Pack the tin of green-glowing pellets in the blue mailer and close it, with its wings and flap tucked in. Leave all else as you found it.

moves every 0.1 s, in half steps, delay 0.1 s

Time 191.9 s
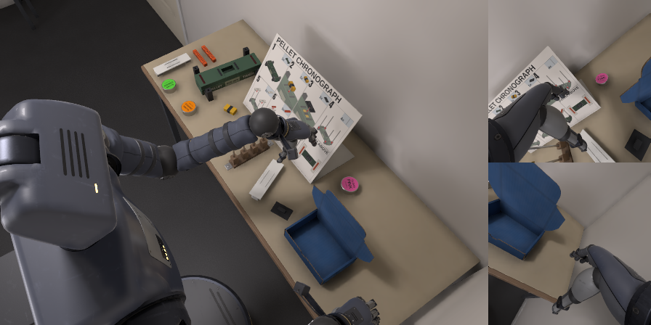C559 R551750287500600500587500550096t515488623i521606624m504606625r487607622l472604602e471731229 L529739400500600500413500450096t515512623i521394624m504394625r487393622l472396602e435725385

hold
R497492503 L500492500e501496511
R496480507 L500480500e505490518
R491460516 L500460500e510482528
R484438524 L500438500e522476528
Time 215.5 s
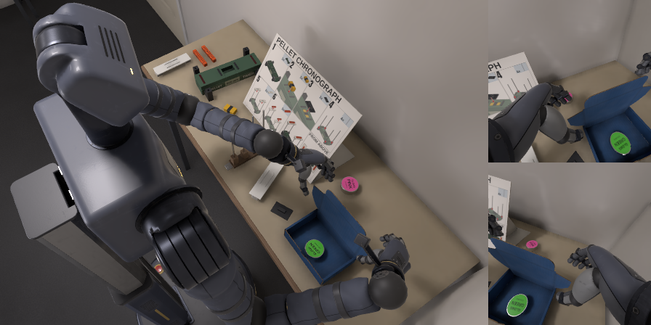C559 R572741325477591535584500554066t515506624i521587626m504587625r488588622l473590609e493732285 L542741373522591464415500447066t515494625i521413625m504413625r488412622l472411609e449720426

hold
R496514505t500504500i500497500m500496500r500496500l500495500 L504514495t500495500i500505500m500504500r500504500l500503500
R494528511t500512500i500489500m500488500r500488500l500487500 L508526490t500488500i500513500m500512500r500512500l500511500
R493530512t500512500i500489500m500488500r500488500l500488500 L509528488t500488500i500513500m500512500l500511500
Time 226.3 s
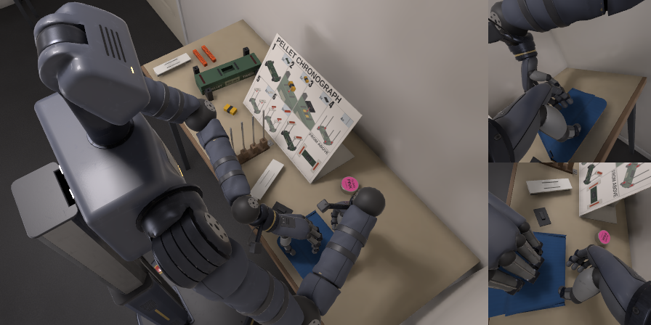C559 R557764345494589455495545589044t515517624i521577626m504577625r488578621l472579609e519718281 L530762333528592474404527494045t515483624i521423625m504423625r487423622l472420609e460716418

R500502500 L497502501t500507500i500494500m500494500r500494500l500494500
R496510500 L497508501t500514500i500489500m500489500r500489500l500490500
R496518500 L496516500501500498500t500516500i500490500
R496522499 L496518499t500513500
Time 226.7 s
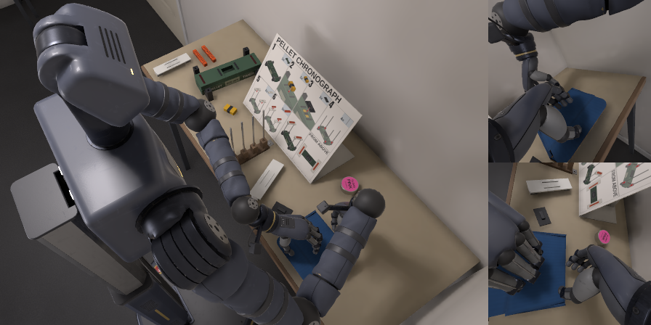C559 R556765345494590456495544590044t515517624i521577626m504577625r488578621l472579609e519719281 L530762333528593474404527495056t515488624i521418625m504418625r487417622l472414609e459717418

R499520497 L498520499499500497500t500508499l501498500
R499514497 L502520501500500496500l501499500e494504498
R500514496i500502500 L501524503501500492500t500501500e492506497
Ri500504500 L503528503501500485500t500499500
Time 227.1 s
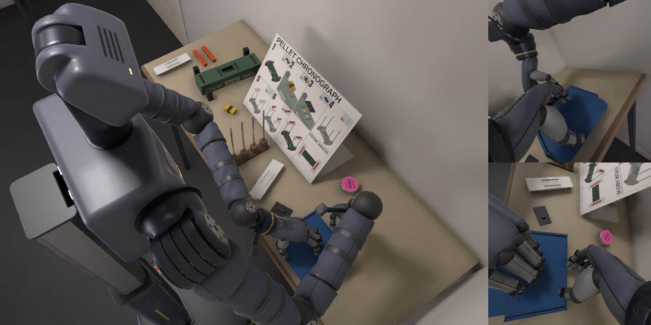C559 R556767346494590457495543590043t515517624i521574625m504577625r488578621l472579609e518719281 L529766333530592474405529495073t515501624i521412625m504412625r487412622l473409609e458718417

Ri500505501 L504532506500500483500t500497500
Ri500506501 L505528504502500484500t500496500
Ri500507502 L500520500500500487500t500495500
Ri500508502 L490510492t499496501
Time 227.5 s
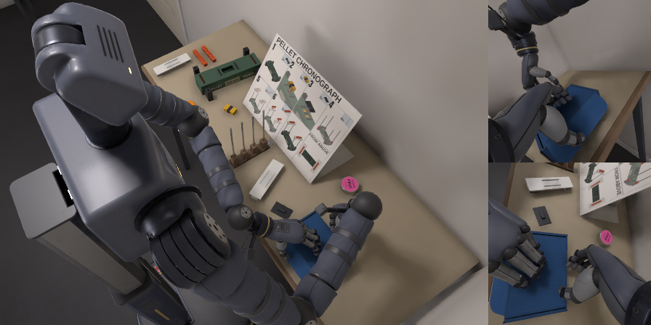C559 R556768346494590457495543590043t515517624i521573624m504577625r488578621l472579609e518719281 L530772334539588475408539495072t516499624i521412625m504412625r487412622l473410609e454721416

L481504487501500496500t499496501
Ri500509501 L478504483502500494500
Ri500510501 L480504484501500492500t499498500
Ri500511501 L488504491500500489500e489508494
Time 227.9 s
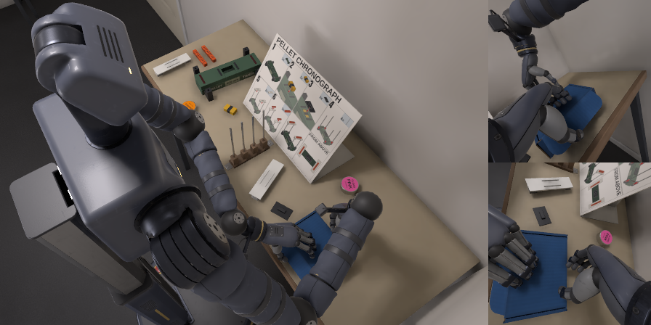C559 R556768346494590457495542590043t515517624i521573625m504577625r488578621l472579609e518719281 L526773331543587475410544495067t516494625i521412625m504412625r487412622l473410609e451723414

L498502499500500487500t499500500e494504500
Ri500512501 L508500507500500487500t500501500
L517498513499500491500
Ri501513501 L520494514500500496500
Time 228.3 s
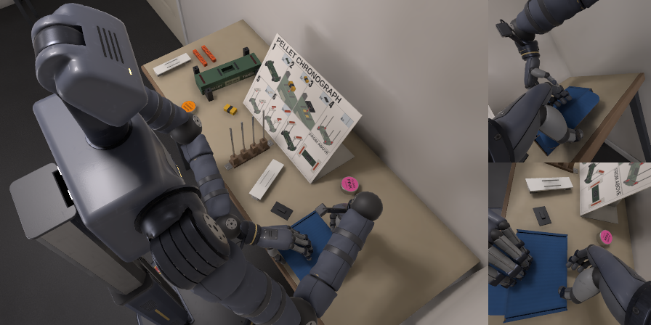C559 R556768346494590457495542590043t515517624i521574625m504577625r488578621l472579609e518719281 L525773331551583475414551495067t515494625i521412625m504412625r487412622l473410609e449725413

L523488513
Ri501513501 L525480513500500504500
Ri501514501 L525476513501500509500
L528474517501500515500t497495500e530478517
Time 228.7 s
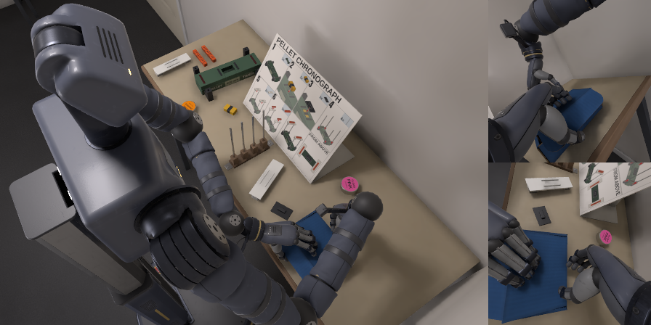C559 R556767345494590457496542590044t515517624i521575625m504577625r488578621l472579609e518719281 L529771333551582475415552495071t517498624i521412625m504412625r487412622l473410609e450724415

L530476517500500517500t497494500e534474519
Ri501514501 L534484519499500519500t497496500e533472514
Ri501515501e492506504 L534496517499500521500t498493500i500503500m500501500r500506500l500506500e532474512
L532502516499500521500t499489501i500506500m500503500
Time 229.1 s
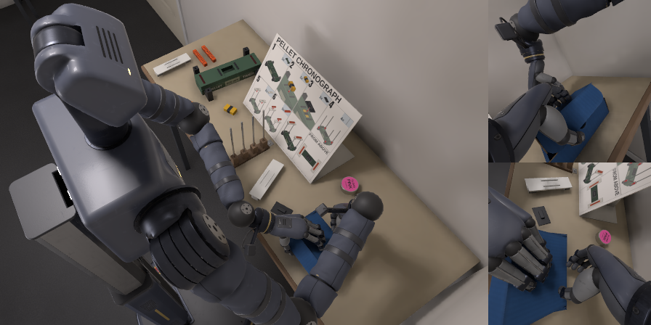C559 R557767346494590458496542591044t515517624i521575625m504577625r488578621l472579609e518719281 L533766336542587475409542495073t517499624i521411625m504411625r487412622l473410609e456719418

L526508512502500522500t499488501i499507500
L519514507506498525500t499489501r500501500
Ri502515500 L512516502507498526500t499493501i499504501r500501500e523488485
Ri502516500 L506514500511498523500t499497500i500502501m500501501e514496480
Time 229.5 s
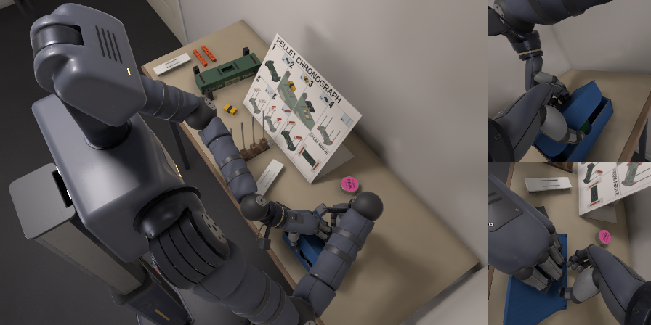C559 R557767346494590458496542591044t515517624i521575625m504577625r488578621l472579609e517720281 L537766337530592475405530494068t516495625i521413625m504412625r487417621l473416609e461715418

L500508496510498519500t499498499i500501500m500502500l500502500e509500476
R497512497 L494508493512498515500t499499500e505504476
R499506497i501516501 L493510491510498512500m500502500e501506475
R500494500 L491510490508500514500t498498500i500499500e499508474
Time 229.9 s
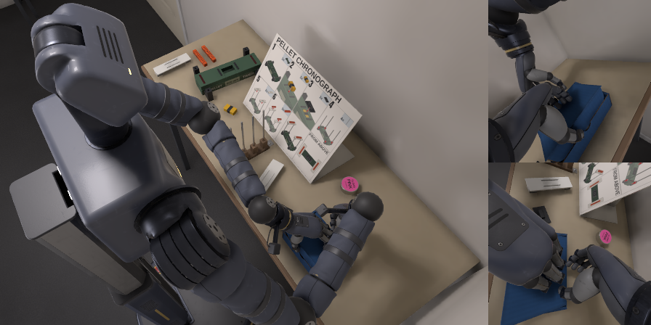C559 R556767345494590457496542590044t515517624i522576625m504577625r488578621l472579609e517720281 L537768337518597483402517494066t517495624i521415625m504411625r487418621l473417609e463715414

R504484501i500516500 L491508490508500514500i500499500e499506474
R507478498499502502500i499507500 L492510493510500514500t499501499i500497500m500500501r500494500l500495501e502506473
R510472491503504503500i499490500 L494510493508500512500t500502500i500497500l499491500e502504473
R513472481505506504500i499486500 L498508495505500508500r500495500l500494499e498506478
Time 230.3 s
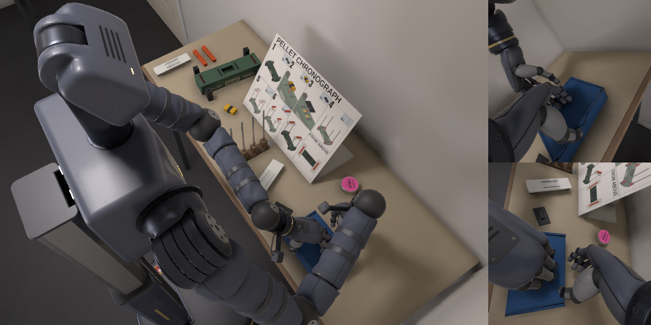C559 R557764345493590456495543590052t515517624i522591626m504577625r488578621l472579609e519719282 L535770336509599490400508495065t515493624i521414625m504412625r487416622l473416609e463716408

R518474475506508507500 L498504495504500506500m501501500e495506483
R521474472508508507500 L496496499
R520476473506508507500i500498500 L497488501
R513486483
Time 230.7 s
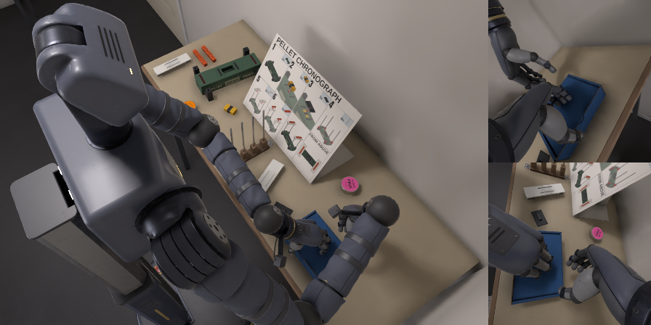C559 R561758340487591461498539592045t515517624i521578626m504577625r488578621l472579609e520717278 L534770335504600494400504495068t515495625i521412625m504411626r487412622l473413610e463717405

R504496495501502503500 Ll499496499
hold
hold
R499496497500502500500t500494500i500506500m500505500r500505500l500505500 L494492500t500506500i500494500m499494500r500493500l500494498
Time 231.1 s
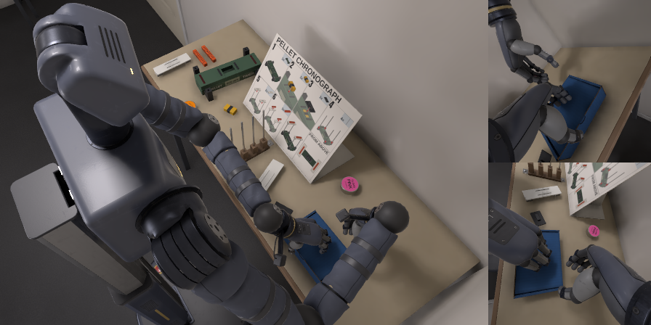C559 R562757338484592463500537593045t515517624i521577626m504577625r488578621l472579609e520716277 L534769335504600493400504495068t515495625i521412625m505411626r487412622l473411609e463717405

R498490493501504503500t500485500i500514500m500514500r500514500l501511499 L486482503t500514500i500485500m499486500r500489500l500492496
R496482488502506505500t500478500i500521500m500521500r500517500l500516497 L474466507t500516499m500483500r500486500l500488494
R494474483504510506500t500479499i500520499m500523500r500523500l500517494 L462450511t500511498
R493468478506512507500t500484498m500516500l500512495 L453440519i500496499r500493500l499491496e491498535
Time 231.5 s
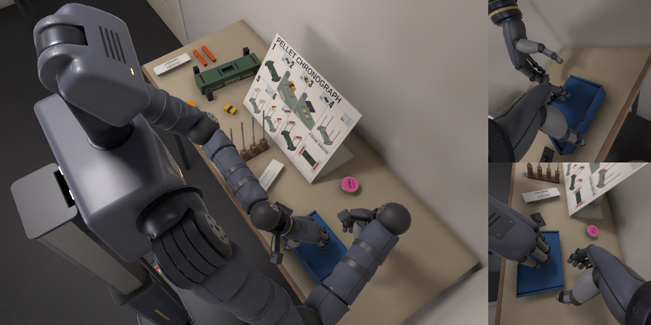C559 R562755337481592465502536593072t515503625i521591626m504590625r488590622l473591608e520716276 L531765336505600493400504495094t515508624i521398625m504399626r487401622l473404606e462717408

R494466476505512508500i500508498l500508496 L447438521r500496500e492496538
R493468478505512508500i500504499 L449442522e492496533
R494472481505510508500 L456450520e492498527
R495478485504508506500 L468464516
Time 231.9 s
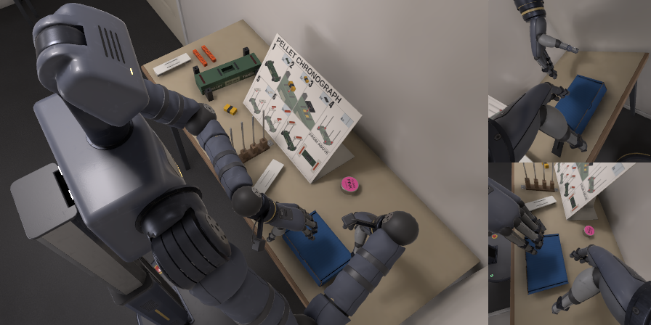C559 R560748332474592471508532594096t515488623i521606624m504606626r488606622l472604603e519715271 L520752340505600493400505495096t515512623i521395625m504394626r487393622l472396602e460717415

R497486490502506505500e502490484 L479478509
R498494495 L490490505
R501498498 L497496501
hold
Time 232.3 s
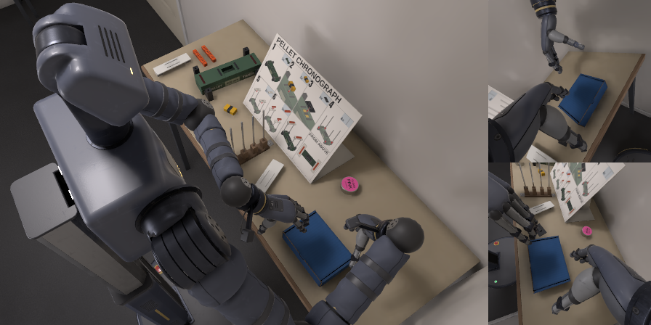C559 R559744330469592474511531595096t515488623i521606624m504606625r488606622l472604602e519713268 L515746342505600493400504495096t515512623i521395625m504394626r487393622l472395602e459717418

hold
hold
hold
hold
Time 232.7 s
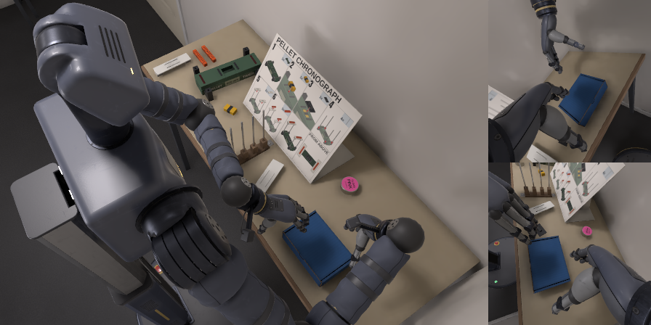C559 R559744330469591474511531595096t515488623i521606624m504606625r488606622l472604602e519713268 L515746342504600493400504495096t515512623i521395625m504394626r487393622l472395602e459717418

hold
hold
hold
hold
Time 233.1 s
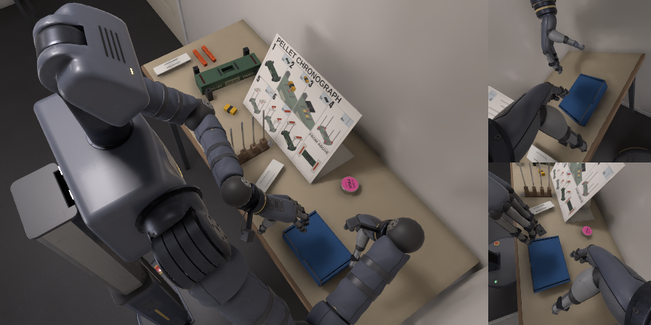C559 R559744330469591474511531595096t515488623i521606624m504606625r488606622l472604602e519713268 L515746342504600493400504495096t515512623i521395625m504394626r487393622l472395602e459717418

hold
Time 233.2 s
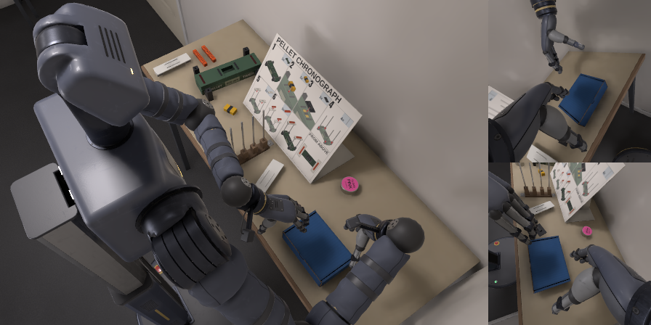C559 R559744330469591474511531595096t515488623i521606624m504606625r488606622l472604602e519713268 L515746342504600493400504495096t515512623i521395625m504394626r487393622l472395602e459717418

hold
hold
hold
hold
hold
hold
hold
L500500500
done
